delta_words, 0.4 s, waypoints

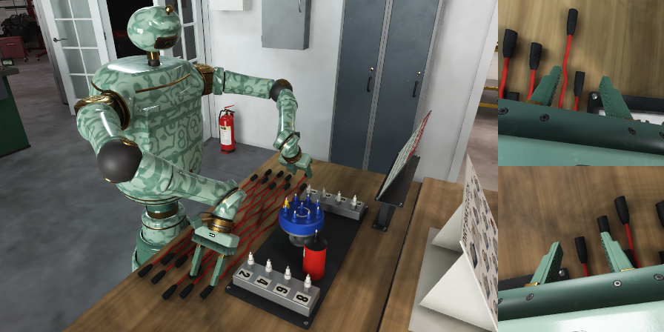R -127 650 660, -31 82 -49, -85 -1 53, 56. L 190 639 1176, 35 82 44, 82 -4 -57, 56. Base. Camera 709, -1 46 89, 100 2 0

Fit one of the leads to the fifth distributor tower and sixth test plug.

R right 3 down 12 near 2 tipaway 0 close 23 L right 4 down 19 near 3 cw 1 close 25 B500500500
